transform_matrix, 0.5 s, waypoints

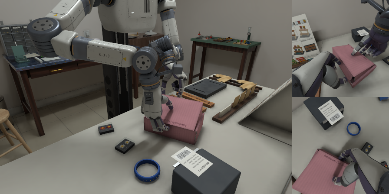R 535 -236 873, 0 69 -73, 29 -70 -66, 63, tips 15 9 124, 24 85 126, 6 87 125, -10 41 66, -21 39 60. L 463 -139 901, 6 -40 -91, -99 -14 0, 31, tips 15 -15 124, 14 -80 125, 6 -43 74, -10 -40 66, -21 -40 59. Camera 896 -671 1224, -66 61 -44, 68 74 0
right matrix: 0.957 0.290 0.000 0.535 0.210 -0.696 0.687 -0.236 0.199 -0.657 -0.727 0.873; gripper: 0.063; thumb: 0.015 0.009 0.124; index: 0.024 0.085 0.126; middle: 0.006 0.087 0.125; ring: -0.010 0.041 0.066; little: -0.021 0.039 0.060
left matrix: 0.130 -0.990 0.059 0.463 -0.906 -0.143 -0.399 -0.139 0.403 -0.001 -0.915 0.901; gripper: 0.031; thumb: 0.015 -0.015 0.124; index: 0.014 -0.080 0.125; middle: 0.006 -0.043 0.074; ring: -0.010 -0.040 0.066; little: -0.021 -0.040 0.059

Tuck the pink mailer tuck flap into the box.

right matrix: 0.958 0.287 -0.013 0.534 0.215 -0.686 0.696 -0.230 0.190 -0.669 -0.718 0.871; gripper: 0.046; middle: 0.006 0.075 0.124
left matrix: 0.121 -0.992 0.047 0.459 -0.906 -0.129 -0.404 -0.130 0.407 0.007 -0.913 0.898; gripper: 0.032; index: 0.017 -0.079 0.126; little: -0.022 -0.040 0.058
